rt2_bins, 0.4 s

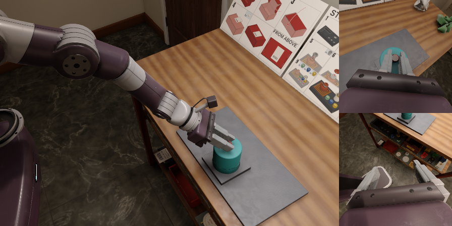R 265 -227 222, 41 60 -68, 88 -47 11, 94. L 627 138 129, 72 -33 -60, -41 -91 1, 21. Camera 419 -311 832, 7 65 -76, 98 -20 -8

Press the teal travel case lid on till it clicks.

0 128 128 128 128 128 128 0 128 128 125 128 128 128 221
